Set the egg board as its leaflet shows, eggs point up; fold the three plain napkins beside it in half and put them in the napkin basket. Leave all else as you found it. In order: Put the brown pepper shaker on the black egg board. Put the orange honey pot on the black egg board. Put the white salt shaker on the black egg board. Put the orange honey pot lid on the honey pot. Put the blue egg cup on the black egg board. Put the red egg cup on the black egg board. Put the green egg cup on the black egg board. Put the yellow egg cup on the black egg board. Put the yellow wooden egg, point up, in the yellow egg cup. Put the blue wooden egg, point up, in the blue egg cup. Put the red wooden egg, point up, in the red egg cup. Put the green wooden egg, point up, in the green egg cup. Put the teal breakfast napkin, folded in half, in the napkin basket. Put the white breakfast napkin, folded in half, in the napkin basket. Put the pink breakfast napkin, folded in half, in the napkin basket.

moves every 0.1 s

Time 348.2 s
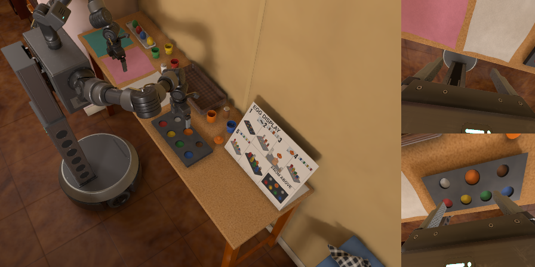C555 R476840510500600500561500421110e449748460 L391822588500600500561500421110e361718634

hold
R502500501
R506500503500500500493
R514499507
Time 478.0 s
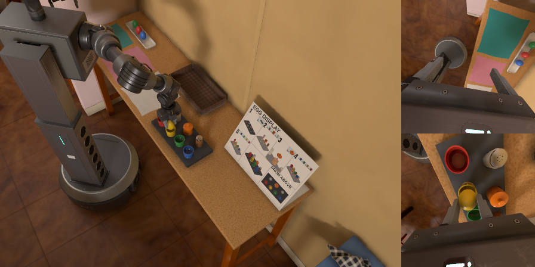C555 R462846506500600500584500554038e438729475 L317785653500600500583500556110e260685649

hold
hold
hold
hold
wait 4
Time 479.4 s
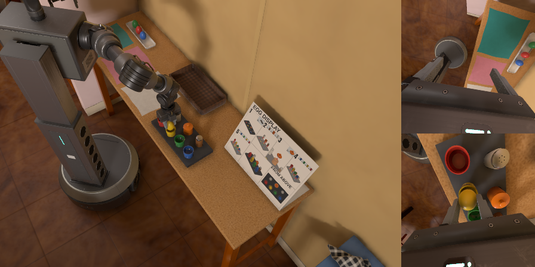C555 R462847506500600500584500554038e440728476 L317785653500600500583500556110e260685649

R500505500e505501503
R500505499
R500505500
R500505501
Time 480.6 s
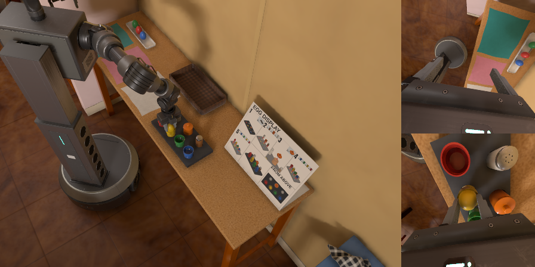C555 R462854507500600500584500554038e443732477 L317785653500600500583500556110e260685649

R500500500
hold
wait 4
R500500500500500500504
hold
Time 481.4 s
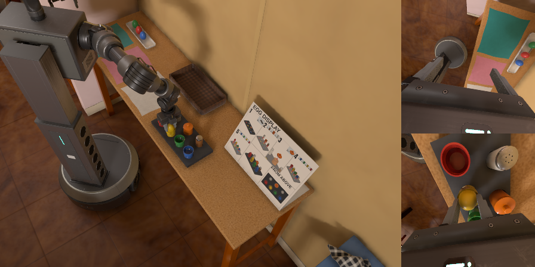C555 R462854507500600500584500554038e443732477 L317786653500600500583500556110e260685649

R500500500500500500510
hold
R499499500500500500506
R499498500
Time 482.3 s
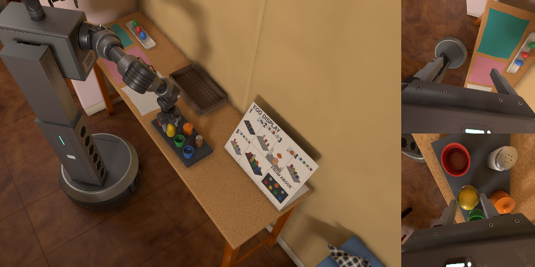C555 R462853507500600500584500554054e442732477 L317785653500600500583500556110e260685649

R500487500500500500504
R500478502e502474509
R501473507e505467514
R505479523
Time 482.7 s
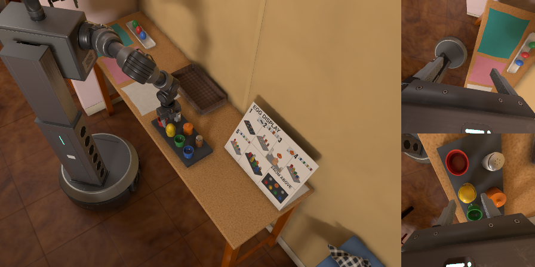C555 R462843509500600500584500554058e443722480 L316785653500600500583500556110e261685649

R510488538
R513496547
R514499550
R513500552
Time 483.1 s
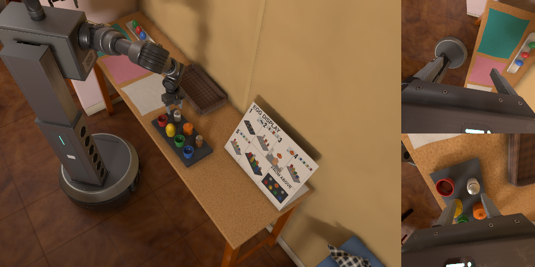C555 R467841526500600500584500554058e455721491 L317786653500600500583500556110e260685649

R513500552e532514531
R513500551e529517530
R512500551e527518531
R509500551
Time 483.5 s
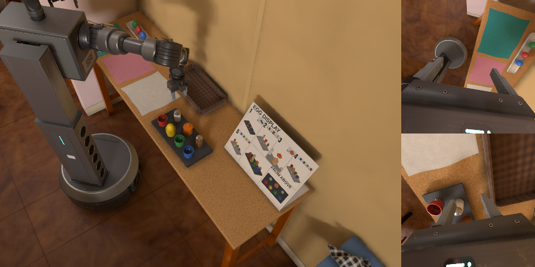C555 R473841551500600500584500554058e468728505 L317786653500600500583500556110e261685649

R506501551
R499501551
R491501551
R487500550
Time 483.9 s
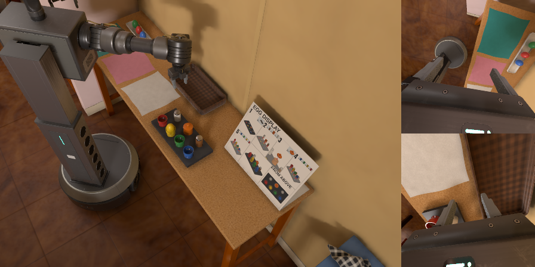C555 R472842570500600500584500554058e478737521 L317785653500600500583500556110e260685649

R485501551
R484501551
R484501551
R485501550
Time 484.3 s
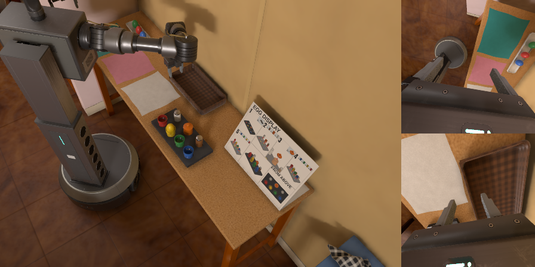C555 R464842595500600500584500554058e483751539 L317785653500600500583500556110e260685649

R485501551
R484501550e500521554
R483501550e498510554
R482501549e495503554
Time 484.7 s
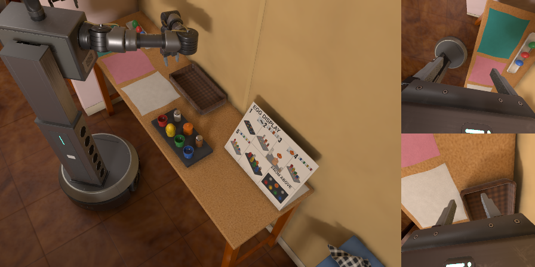C555 R457843617500600500584500554058e484760562 L317786653500600500583500556110e261685649

R479501547e492499553
R475501546e488493556
R474502543e486489553
R483501526
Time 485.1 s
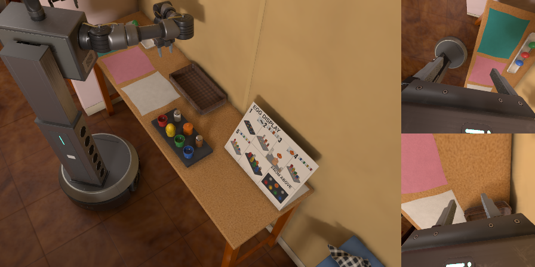C555 R447844635500600500584500554058e479757586 L317786653500600500583500556110e260685649

hold
R500499499
hold
hold
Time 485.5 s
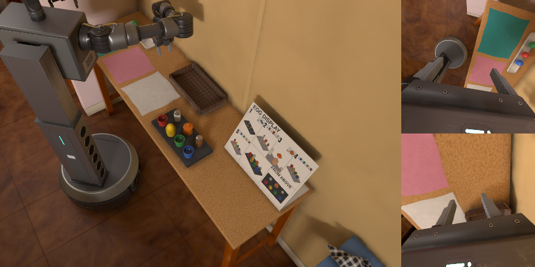C555 R447843635500600500584500554058e478757588 L317785652500600500583500556110e260685648

hold
R499500501
R500500501
hold
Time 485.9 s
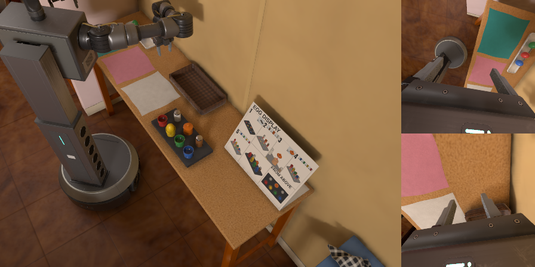C555 R447843636500600500584500554058e478757588 L316786653500600500583500556110e260685648

R500500500
hold
hold
R487501518e491492523
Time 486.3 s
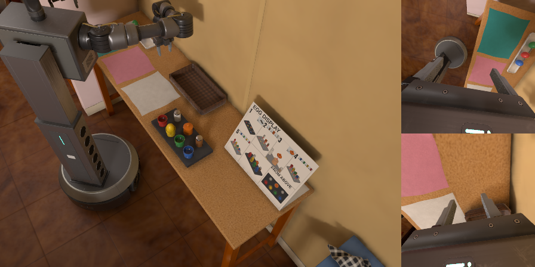C555 R447843636500600500584500554058e478757588 L317786653500600500583500556110e260685648

R475502537e480485545
R471502546e473482553
R471502546500500500503e472490549
R472502544e470498542
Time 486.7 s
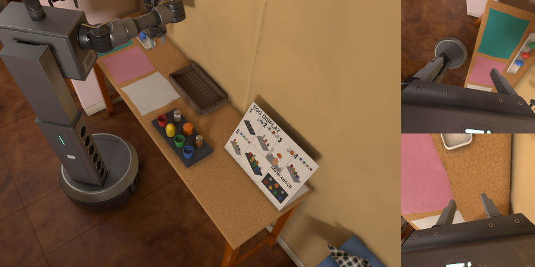C555 R435845654500600500584500554058e467751608 L316786653500600500583500557110e261685649

R471501543
R471501543
R472502543
R471502545
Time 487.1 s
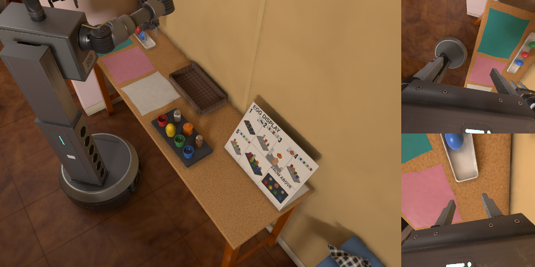C555 R422845674500600500584500554061e452753625 L317785653500600500583500556110e260685648

R471503545
R471502545
R472503542
R476509535
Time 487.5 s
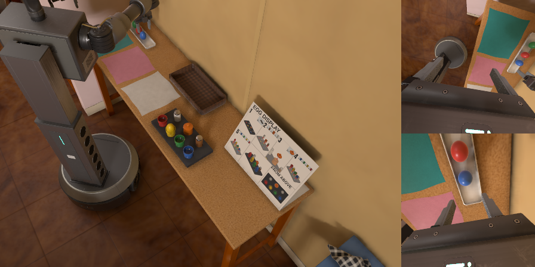C555 R411847691500600499584501554061e431755639 L317786653500600500583500556110e260685648

R483517526
R491524515
R497527507
R501526502
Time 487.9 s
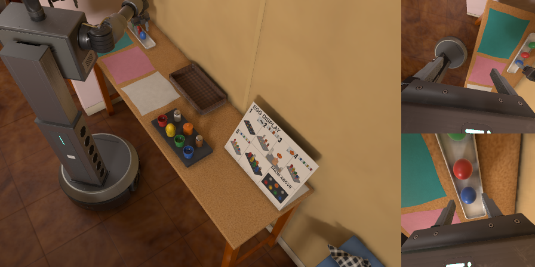C555 R405857699500600500584500554061e417763644 L316786653500600500583500556110e260685648

R501521500
R500514500
R500508499
R500503500
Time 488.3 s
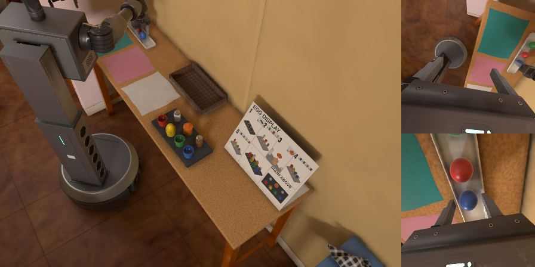C555 R406863699500600500584500554061e415768644 L316786653500600500583500556110e260685648

hold
hold
hold
R500500500
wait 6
R500500499
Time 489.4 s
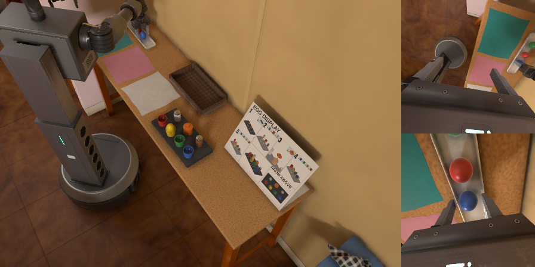C555 R406863699500600500584500554061e415768644 L317786653500600500583500556110e260685648

hold
hold
hold
R500499500500500500497
R500498500500500500496
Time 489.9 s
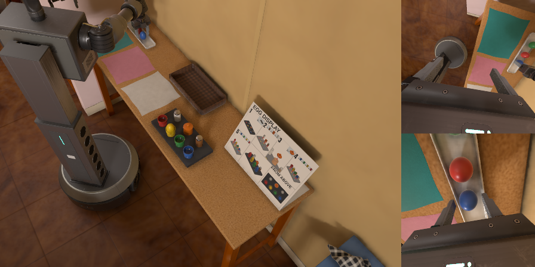C555 R406863699500600500584500554061e415768644 L317786653500600500583500556110e260685648

hold
R500499500500500500497
R500500500
R500500500500500500497
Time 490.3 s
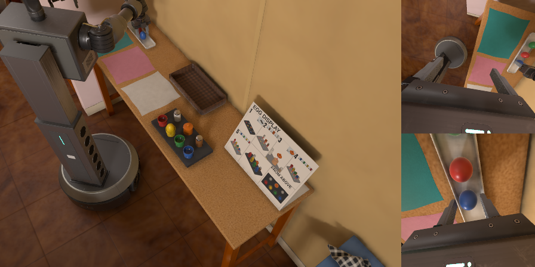C555 R406862699500600500584500554051e415767644 L317786653500600500583500556110e260685648

hold
R500500500500500500497
hold
R500500500500500500497
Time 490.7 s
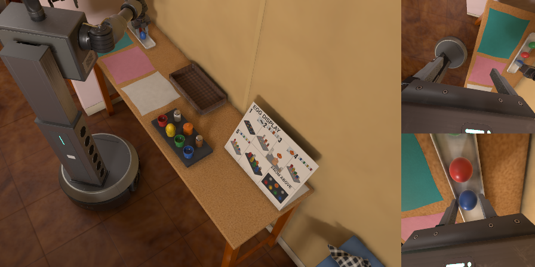C555 R406863699500600500584500554045e415768644 L317786653500600500583500556110e260685648

hold
R500500499500500500497
hold
R500500500500500500497
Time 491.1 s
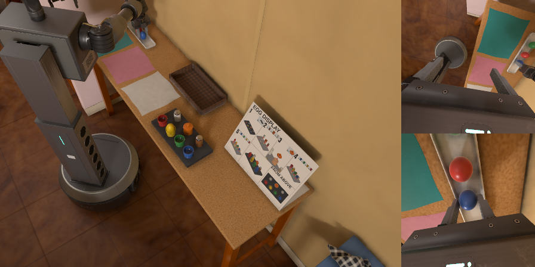C555 R406863698500600500584500554039e415768644 L317786653500600500583500556110e260685648

hold
R500500500500500500497
hold
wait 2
R500496500
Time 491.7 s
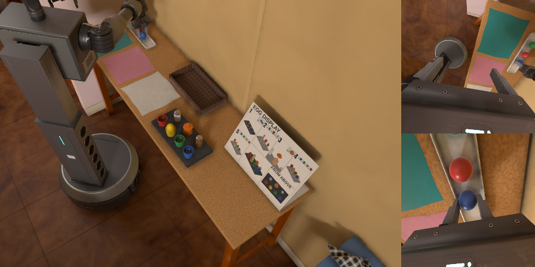C555 R406863699500600500584500554039e415768644 L317786653500600500583500556110e260685648

R500491500
R500483500e506484501
R500476499
R502469496
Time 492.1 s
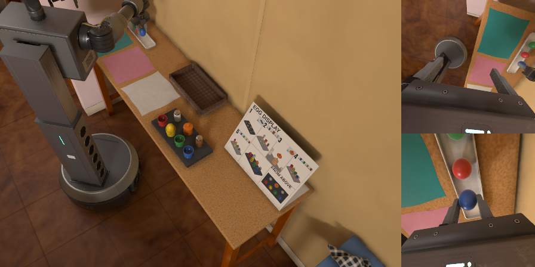C555 R406856699500600500584500554039e418762644 L317785653500600500583500556110e260685649

R505467491
R513473481
R521483469e545482481
R526491460e549482475
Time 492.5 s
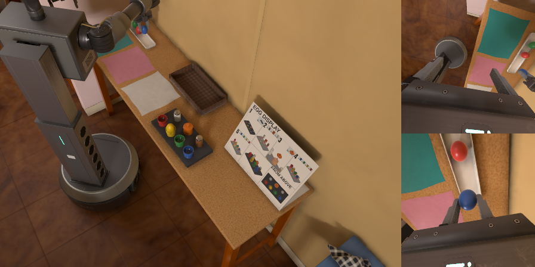C555 R412845689500600500584500554039e433753638 L316786653500600500583500556110e260685649

R528495457
R529497455
R529498455
R529498455
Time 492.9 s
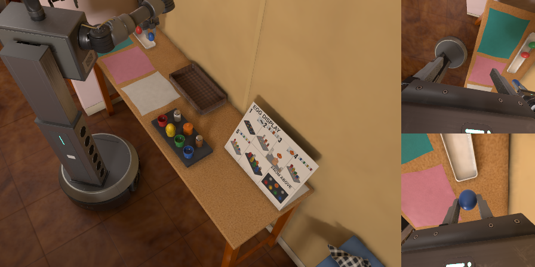C555 R425843670500600500584500554039e453750625 L317786653500600500583500556110e260685649

R529497455
R529497455e533494461
R529497455
R528497455
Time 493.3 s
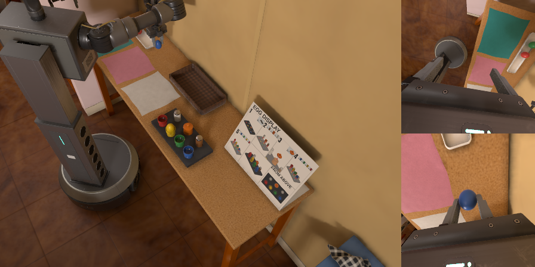C555 R437842651500600500584500554039e468748608 L317785653500600500583500556110e260685649

R529497455
R529497455
R529498455
R528498455
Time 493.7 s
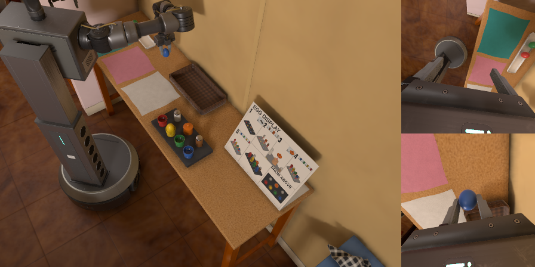C555 R450841631500600500584500554039e479748587 L317786653500600500583500556110e260685649

R527497455
R524497454
R522497453
R520498451
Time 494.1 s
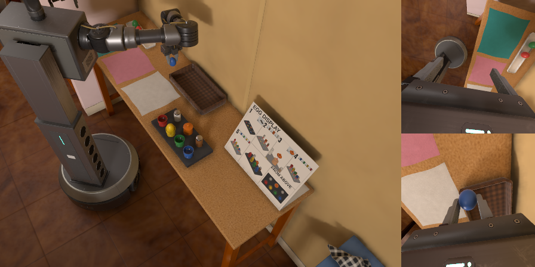C555 R461840611500600500584500554039e484750563 L317786653500600500583500556110e260685649

R518498451
R517498449
R517497449
R516498450
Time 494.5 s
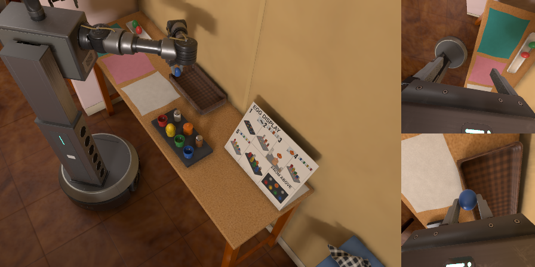C555 R468839590500600500584500554039e483753537 L317786653500600500583500556110e260685649

R516498449
R516498450e483494447
R516498453e483484454
R511498471e489486473
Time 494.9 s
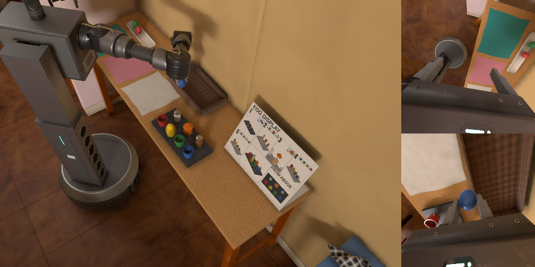C555 R475838569500600500584500554039e476751515 L317785653500600500583500556110e261685649

R504499490
hold
hold
hold
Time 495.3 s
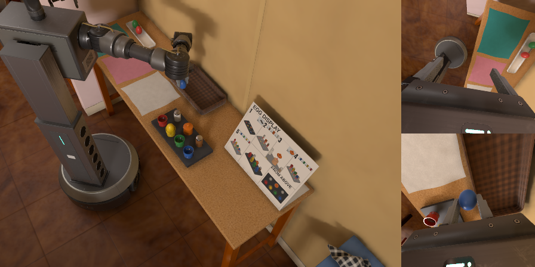C555 R476838569500600500584500554039e475749512 L317786653500600500583500556110e261685649

hold
R505499478e491488483 Le500500499
R511498457e481474469
R514498447500500499500
